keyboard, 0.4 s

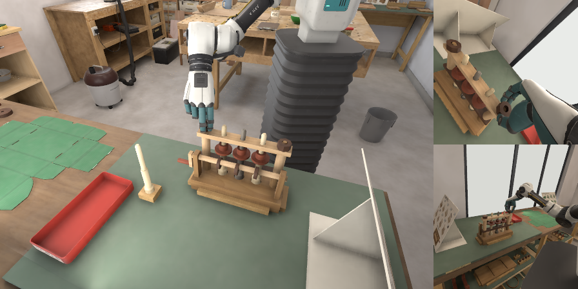R -25 370 532, -1 100 1, 1 1 -100, 26, tips 16 27 124, 24 66 125, 6 69 125, -10 43 56, -22 42 51. Base. Camera 607, 0 65 76, 100 -1 0

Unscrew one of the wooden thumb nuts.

> a2 w1 q39 x15 thumb 0 2 -1 index 0 -1 0 middle 1 -1 -1
